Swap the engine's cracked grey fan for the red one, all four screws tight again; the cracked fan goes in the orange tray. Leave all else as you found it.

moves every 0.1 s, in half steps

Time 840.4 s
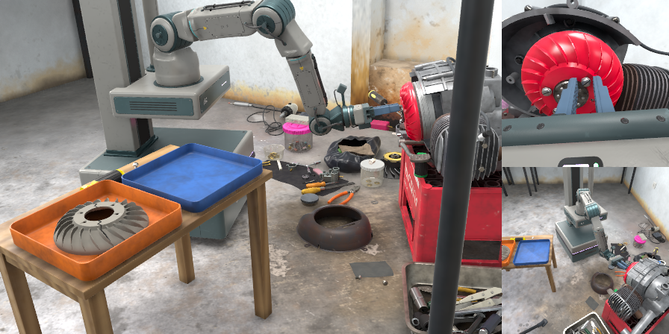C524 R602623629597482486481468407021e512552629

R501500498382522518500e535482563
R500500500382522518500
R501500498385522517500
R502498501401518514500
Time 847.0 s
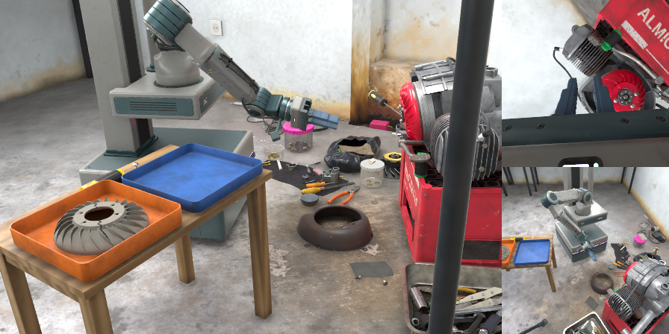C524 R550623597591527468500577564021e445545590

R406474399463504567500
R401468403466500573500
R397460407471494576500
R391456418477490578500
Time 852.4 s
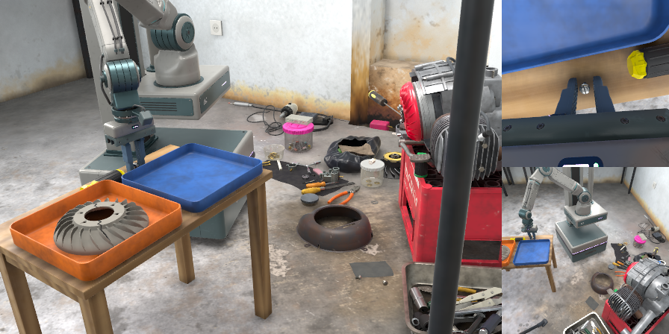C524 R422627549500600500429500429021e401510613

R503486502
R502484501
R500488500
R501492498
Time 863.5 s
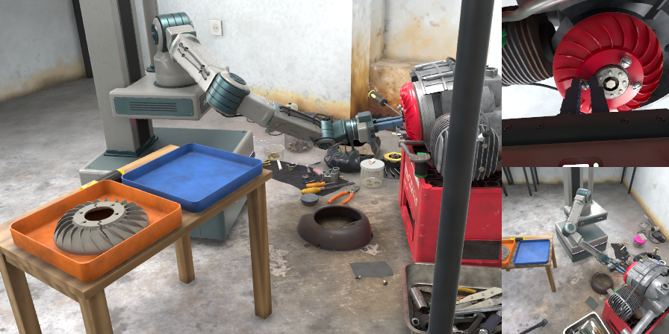C524 R604634624597482486513495599012e478597602

R498502496403518514500
R497502498377524518500
R497502498374524519500
R497502498373524520500
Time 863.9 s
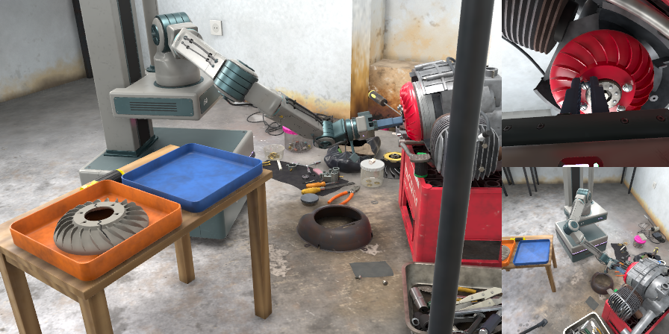C524 R604633624597482486523563574012e485587603

R496502499373522520500
R496502499374522519500
R496502499374522519500
R496504499374522519500
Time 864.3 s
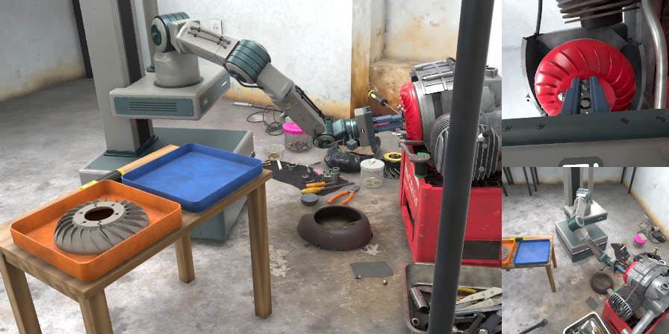C524 R604633624597482486518598495012e494576608

R496504499376522520500
R494504501376524520500
R494506501374524519500
R494506501373522520500
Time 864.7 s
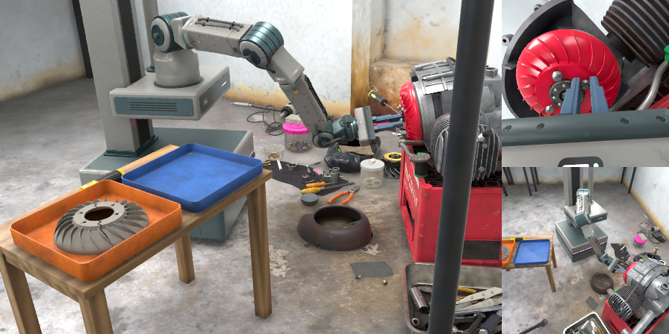C524 R604632624597481486500560420012e504567616

R494506501374522521500
R496506499374524521500
R498502499374524519500
R498502499376524520500
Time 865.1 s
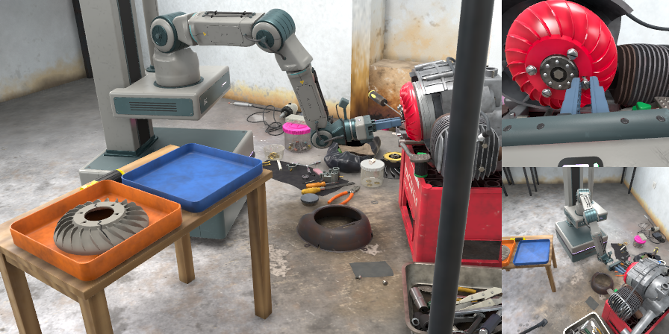C524 R603633624597482486482476405012e513561628

R500498503377522518500
R500500503377522518500
R500500503378522517500
R500498503397518516500
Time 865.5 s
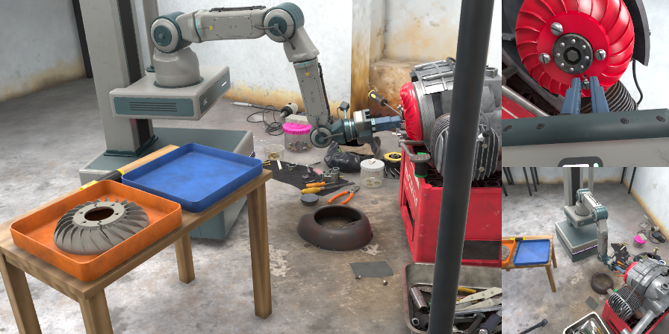C524 R603633624597482486478411460012e521559642

R500500503420514511500
R500500500455510506500
R498502499
R500500497
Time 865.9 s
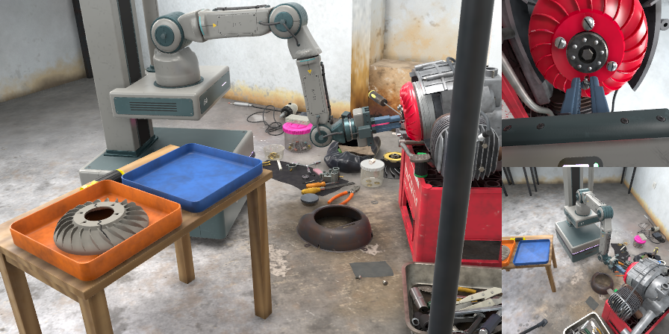C524 R603633625597482486481402497012e524559649

hold
hold
hold
R496500502
R492500501
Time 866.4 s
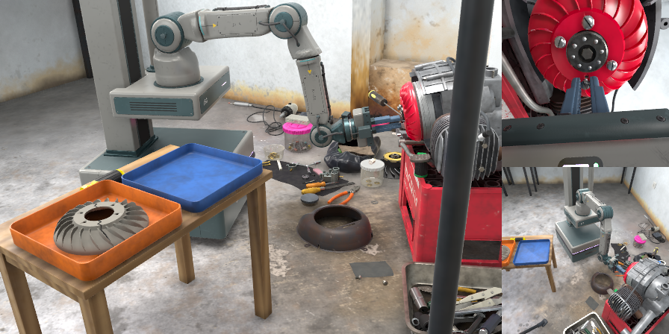C524 R603633625597482485481402496012e524559649

hold
R497500500
hold
hold
R500500497
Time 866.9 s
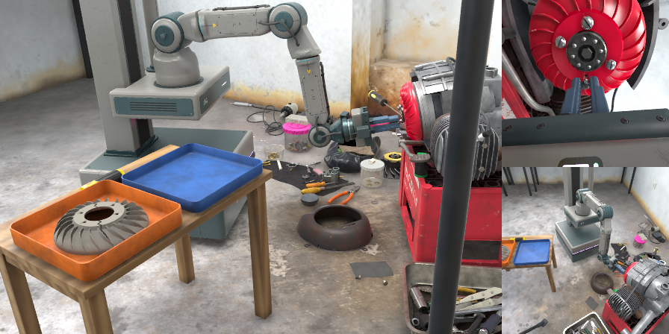C524 R602633625597482486481402496012e524559649

hold
hold
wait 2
R501500498
R503500500
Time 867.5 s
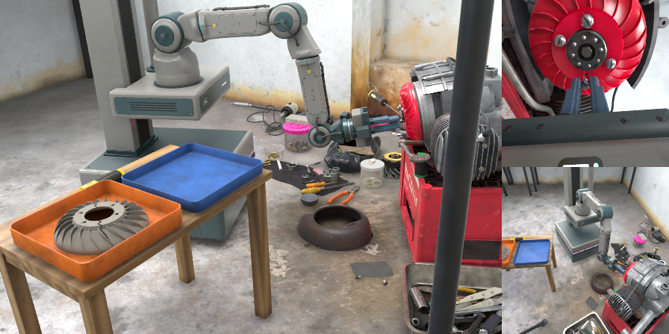C524 R602633624597482486481402496012e523559649

R506500499
R506498499
R507498498
R506498499
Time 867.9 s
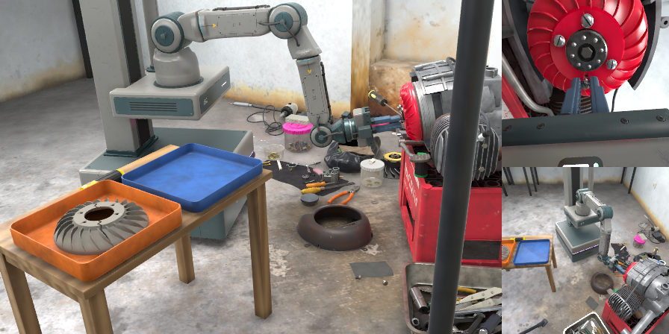C524 R603633624597482486481402496012e524559649

R506498499
R500500500
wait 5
R502500501546490493500
R504500501595482485500
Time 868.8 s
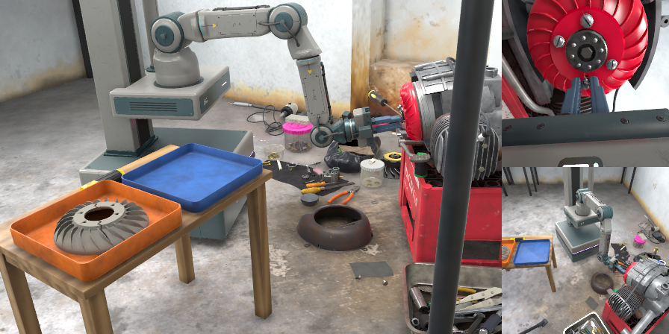C524 R603633624597482486480403486012e523559647

R503500500623478482500
R504500501626478481500
R504500501626476481500
R504500501626476481500
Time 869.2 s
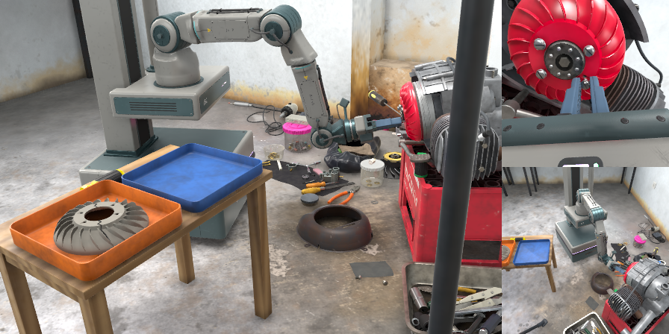C524 R603633624597482486478451416012e516560633

R504500501625476483500
R503500502625476483500
R503498502626476481500
R505498504626478481500e451536439
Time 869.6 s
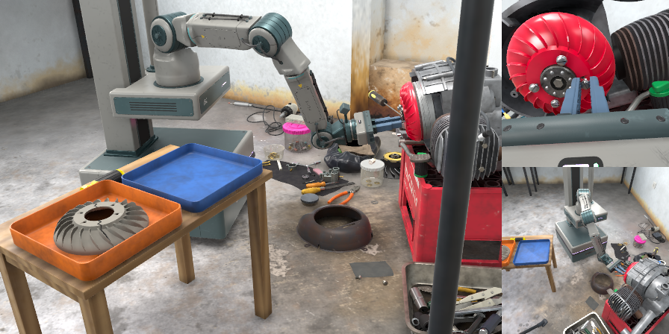C524 R603633624597482486493535407012e508565621

R505498504625478483500
R504498501624476480500
R504496501624476480500
R504496501624476480500
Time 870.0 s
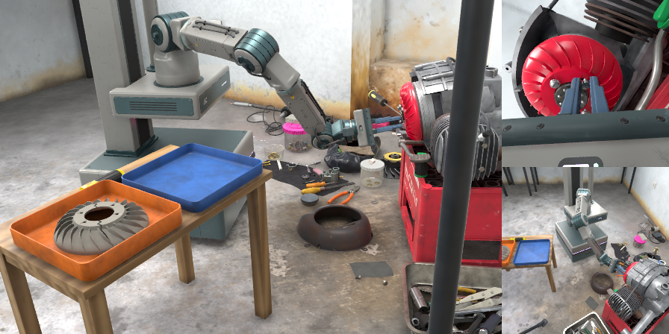C524 R603634624597482486512593466012e498573611

R504494501626476481500
R504496501626476481500
R504494501626478481500
R504494501624478480500
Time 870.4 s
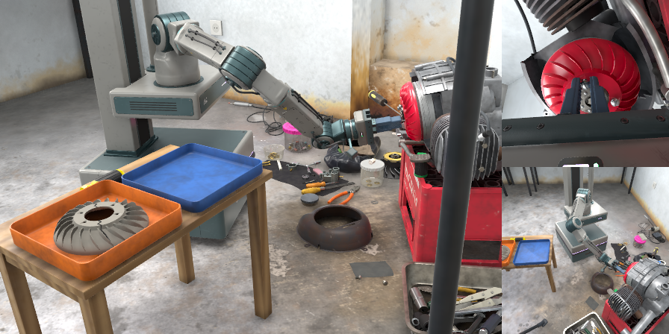C524 R603634624598483486522583552012e489582604

R506494499624478480500
R504496498622478480500
R501500498603480484500
R498498499580484489500
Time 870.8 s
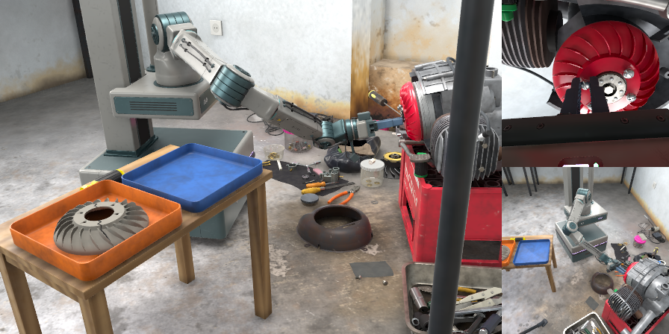C524 R604633624597482486516516597012e481593602

R498498499545492494500
R498498496
R498498496503500500500
hold
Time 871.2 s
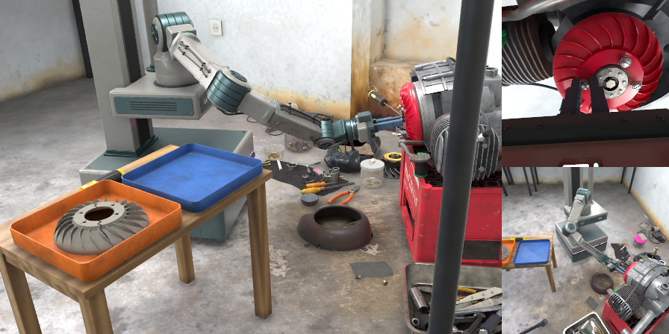C524 R604634624598482487513495599012e479596602

hold
R495500496
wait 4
R494498498451512505510
R496498499403520511509
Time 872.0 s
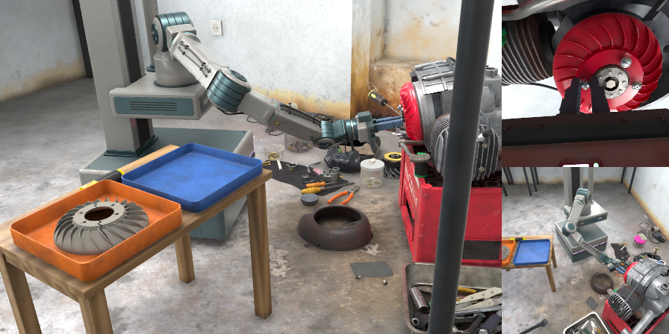C524 R604633624598482487512496599013e479594602

R498498506375524517500
R501500506374524519500
R501500506375524517500
R500500503377522518500
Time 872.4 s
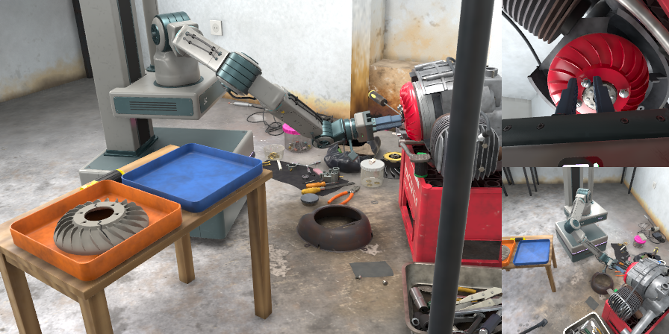C524 R603633624597482486523579556021e488583604

R500500503377522518500
R499498502375524517500
R500502500375524517500
R500500500375524517500
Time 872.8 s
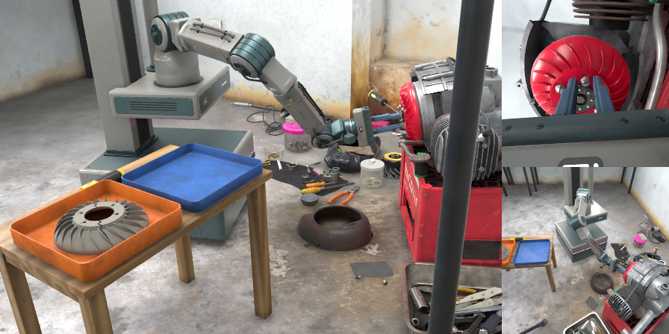C524 R603633625597481487514595472021e498573610

R500500497377524518500
R500500497377524518500
R500498497375524517500
R500498500374524519500
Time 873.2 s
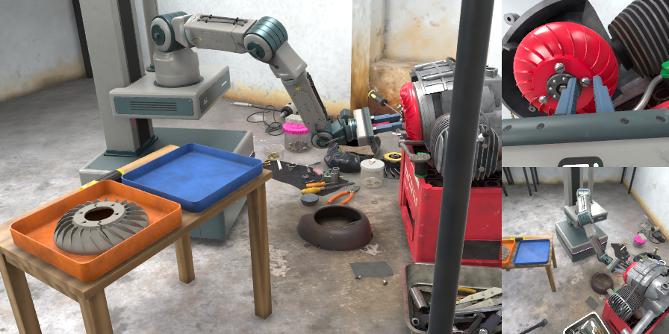C524 R603633625597482487495541409021e507565620

R500500500375524517500
R500500500377524518500
R500502500377524518500
R502498501377524518500
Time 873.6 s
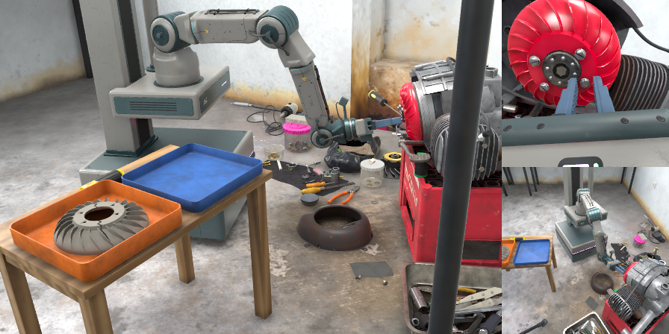C524 R603632625597482486480456413021e516560632

R502502501377524518500
R501498498380522518500
R501500498397520516500
R501500498420516511500e518502545
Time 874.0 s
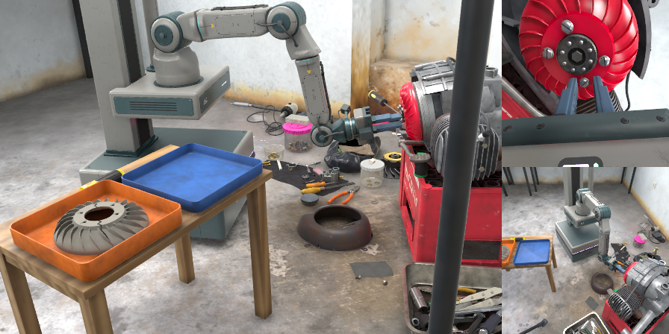C524 R603632625597482487479405476021e523558646

R502502501455510506500
R500500500483504502500
hold
hold
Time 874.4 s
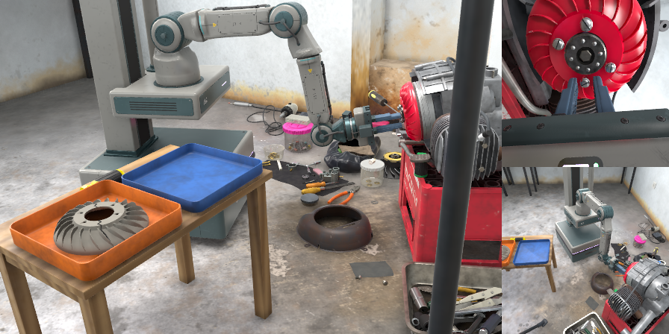C524 R604632625597482486481402497021e524559649

R500500500548492494488
R500500500595482485500
R501500498622478480500
R501500498623478482500
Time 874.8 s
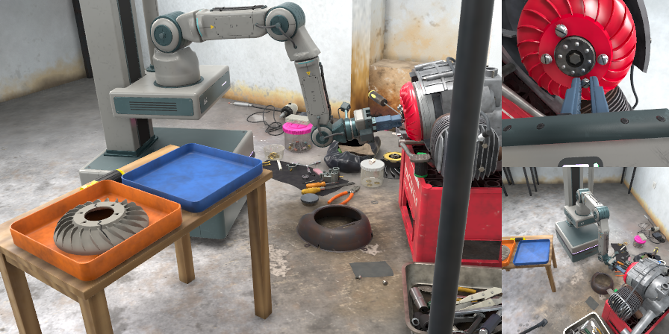C524 R604632625597482486477413457012e520559641

R501500498625478483500
R501500498625478483497e456516426
R503500500625478483500
R503500500623478482500
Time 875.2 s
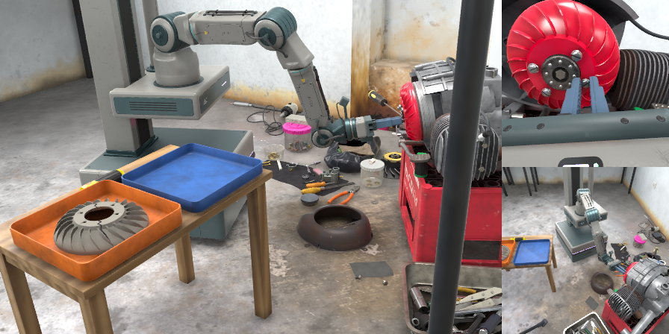C524 R604632625597482486484490402011e512561627

R503500500623478482500
R503500500623478482500
R503500500625476483500
R503500500625476483500
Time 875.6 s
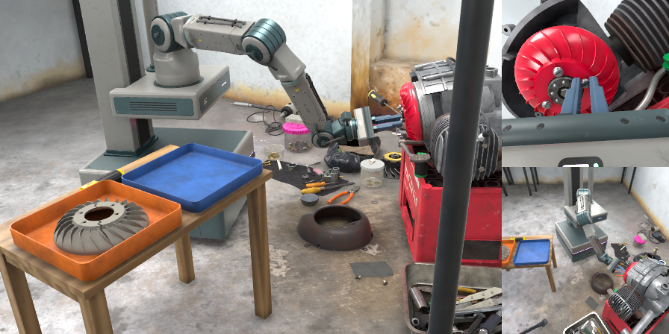C524 R604633624597482486502568427011e503568616

R503500500625478483500
R503500500625478483500
R504500501623478482500
R504500501623478482500
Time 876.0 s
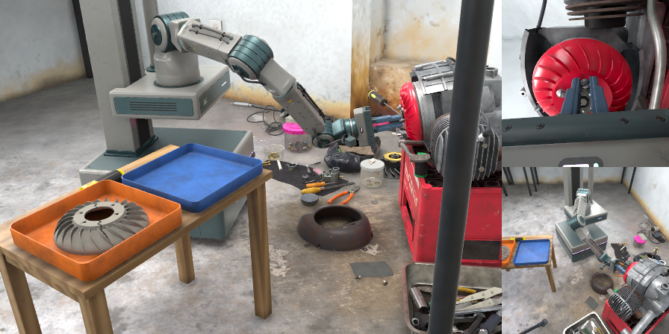C524 R604633624597482486519598505011e494576608

R504498501623478482500
R503498500625476483500
R504498498623476482500
R504498498619478484500
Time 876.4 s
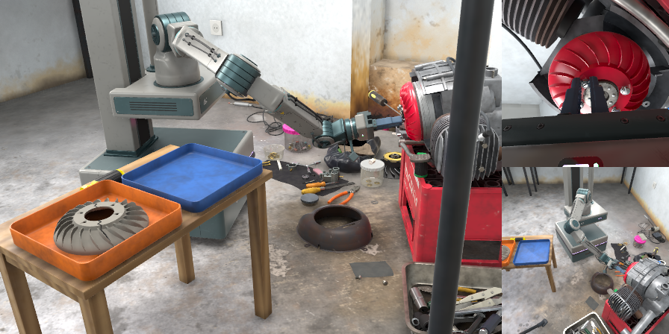C524 R604633624597482486522557579011e485587603

R504498498602482486500
R504498498580486489500
R504498498546492493500
hold
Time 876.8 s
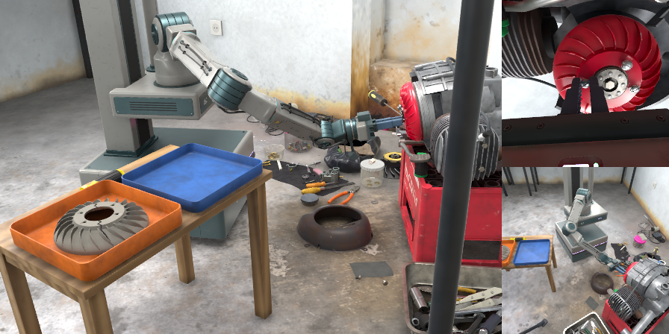C524 R604633624597482487514503599011e479595602

hold
hold
R503498500452510506510
R502498501406518513500
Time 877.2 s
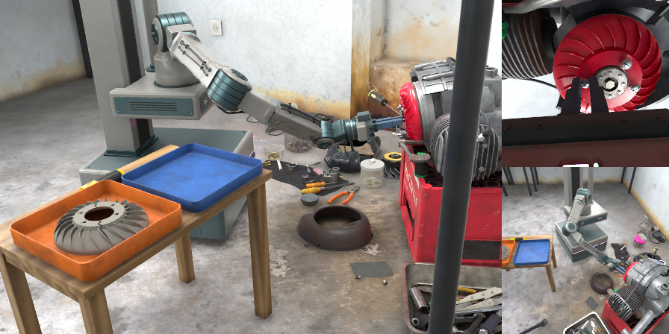C524 R604633624597482486516511598011e480594602

R502498501378522517500
R500500503375524517500
R499500502375524517500
R499500502377524518500
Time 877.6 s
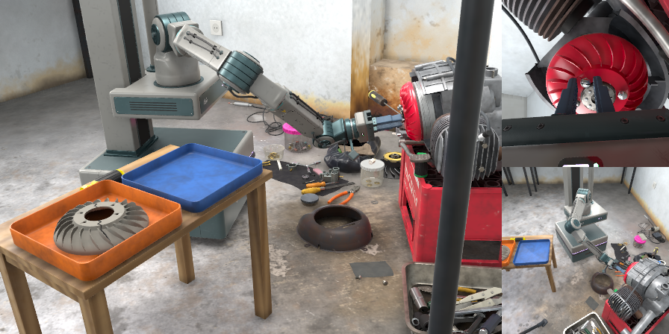C524 R604633625597482486523582552021e489582605

R498500499378522517500
R500500500378522517500
R500500500378524517500
R499500502377524518500
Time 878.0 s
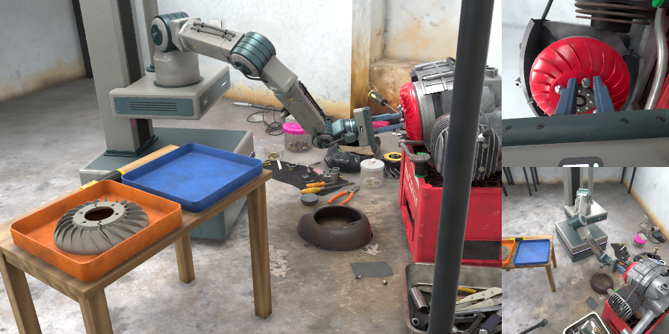C524 R604633624597481487514594469021e498572611

R498502499377524518500
R500500500378524517500
R500500500378524517500
R500498500380524518500
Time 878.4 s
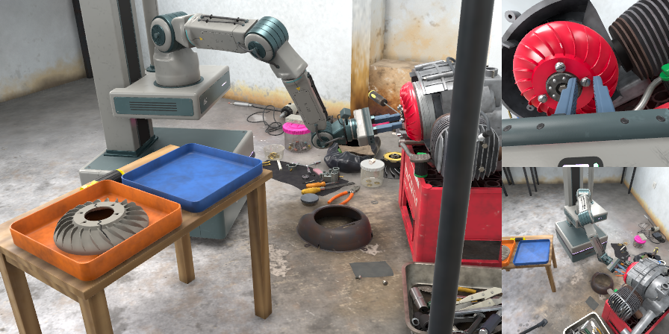C524 R603633625597481486494538408021e507565620

R500500500378524520500
R502500501377522518500
R500500500377522518500e537482559
R500500500378522517500
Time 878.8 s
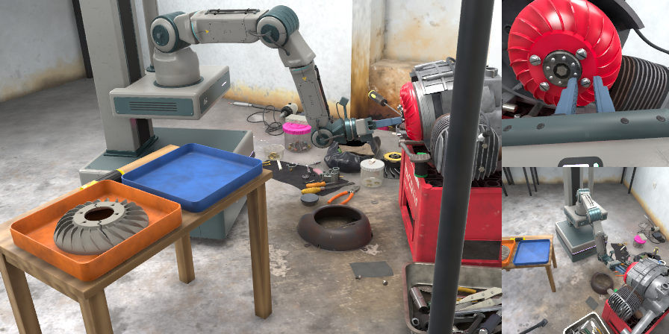C524 R603632625597482487480454413021e516560632

R500500500380524518500
R503500500381522516500
R501498498398520514500
R501500498422516513500
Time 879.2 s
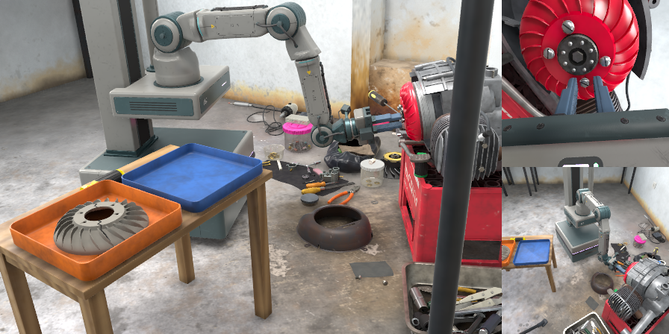C524 R604632625597482487478407469021e522559646

R500500500457510507500
R500500500483504502500
hold
hold
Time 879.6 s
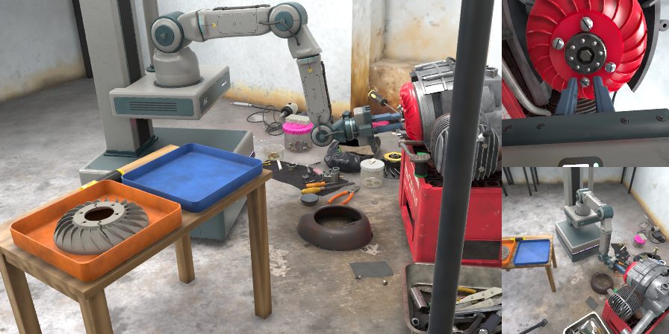C524 R604632625597482486481402497021e524559649

hold
R500502500548492494488
R502502501595482485500
R500500500622478480500e465504422
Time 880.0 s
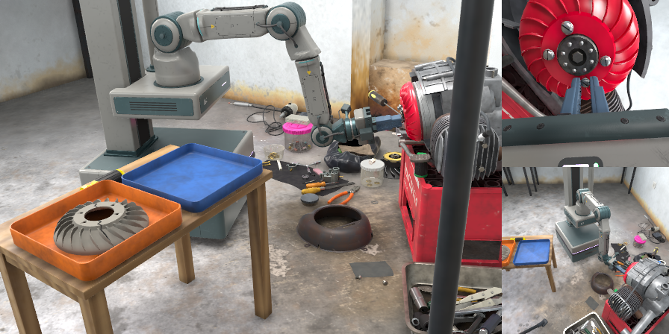C524 R604632625597481486477413457012e522559644

R500500500623478482496
R500500500625478483500
R500500500625478483500
R500500500623478482500
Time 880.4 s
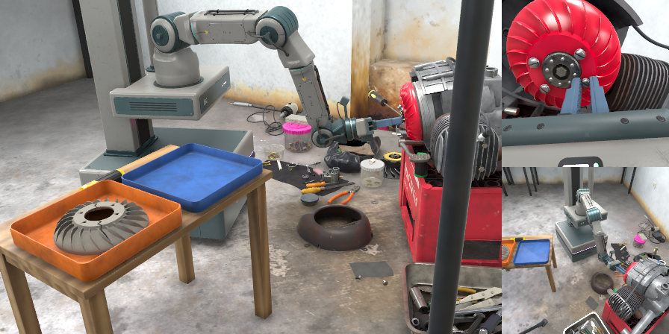C524 R604632625597482486482479404011e514560630

R503500500623478482500
R503500500623478482500
R503500500623476482500
R502500501623476482500
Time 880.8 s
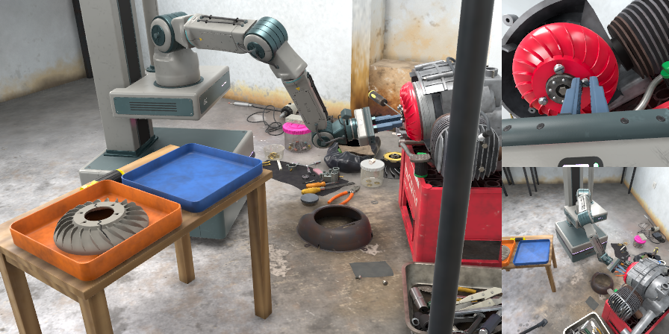C524 R604633624597482486500560420011e506566618

R502500501625478483500
R503500500625478483500
R503498500623478482500
R503498500622478483500
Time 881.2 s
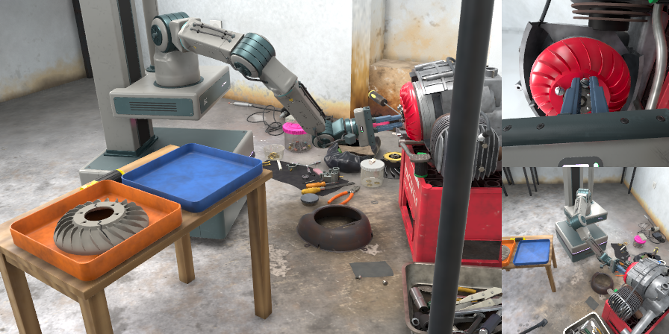C524 R604633624597482486518598494011e497574609

R503498500622478483500
R503498500623478482500
R503498500623478482500
R504500498623478482500
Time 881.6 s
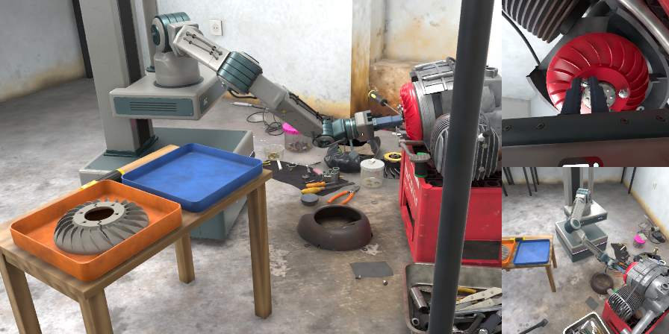C524 R604633624597482486522565572011e487584604

R504500498619478484500
R504500498602480486500
R504500498580486489500
R504500498545492494500
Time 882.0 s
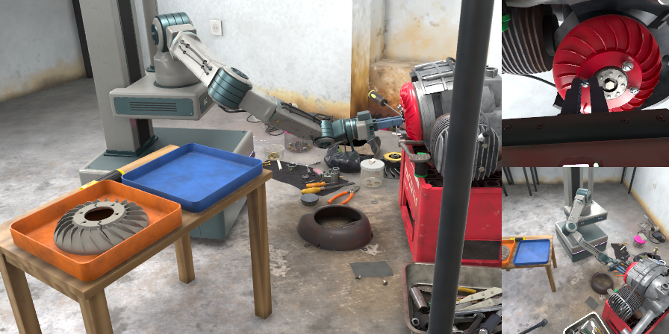C524 R604633624597482486515505599011e480594602

R504500498517498498500
hold
hold
R503500500452510506510
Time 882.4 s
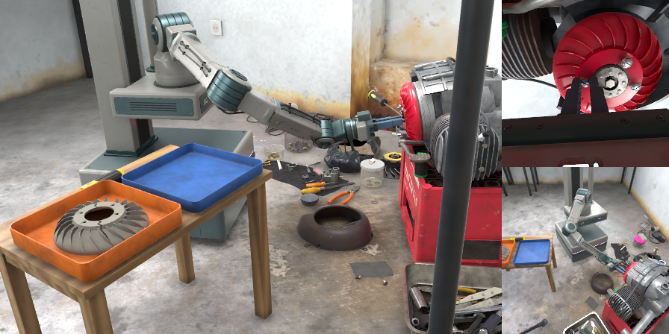C524 R604633624597482486515503599016e479595602

R502500501403518514500
R500500503377522518500
R499502502377522518500
R499502502378524517500
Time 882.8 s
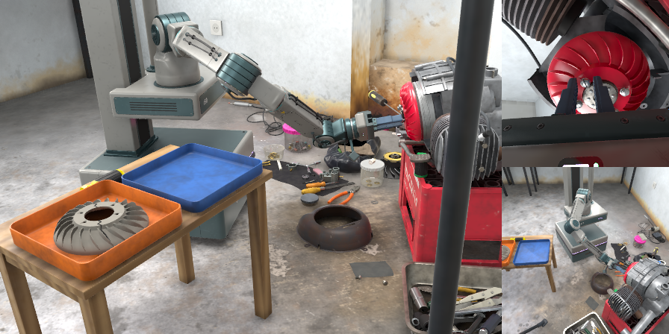C524 R604633624597482487523576561021e487585604

R499500502378524517500
R497500500378524517500
R498500499377522518500
R500500500377522518500
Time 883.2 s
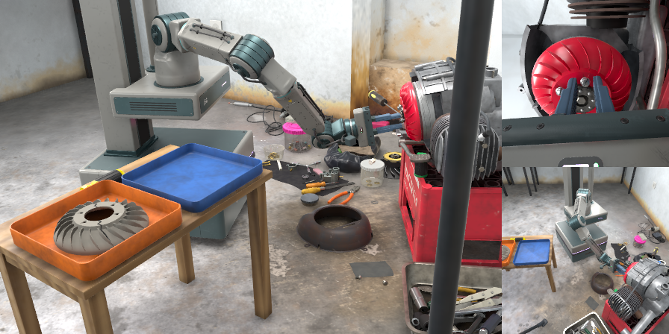C524 R603633624597482487515597479021e496575609

R500498500378524517500
R500500500378524517500
R500500500378524517500
R500500500377524518500e542466548
